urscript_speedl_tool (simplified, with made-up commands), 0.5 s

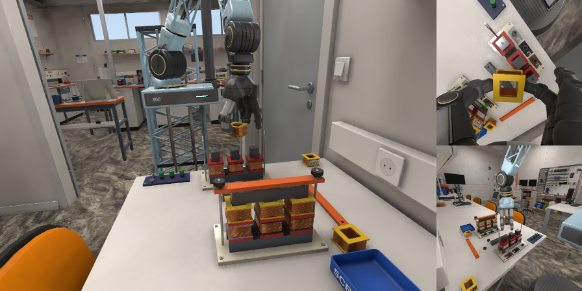R 51 212 740, -8 100 6, 61 0 79, 50, tips 0 -39 164, 30 98 175, 0 35 165, -30 94 177. Camera 430, -2 34 94, 100 6 0

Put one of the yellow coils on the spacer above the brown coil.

speedl(in_tool([-0.042, 0.129, 0.081, 0.13, 0.01, -1.33]), a=5)
rq_move(196)
set_thumb([0.000, 0.000, 0.000])
set_index([0.000, 0.000, 0.000])
set_middle([0.000, 0.000, 0.000])
set_ring([0.000, 0.000, 0.000])
